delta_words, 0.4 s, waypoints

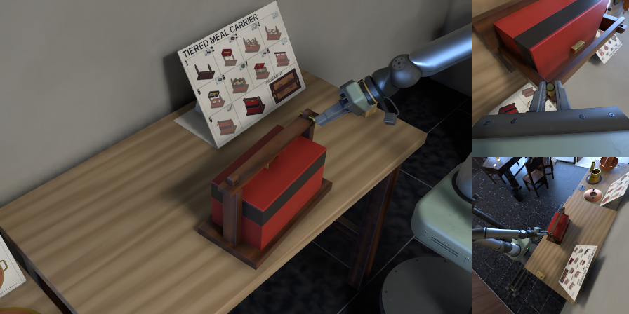R 222 844 1071, -79 61 -7, -46 -67 -58, 15. Base. Camera 1849, 1 67 74, 100 -1 0

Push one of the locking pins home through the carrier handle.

R left 4 away 3 tipaway 0 close 14 B500500500
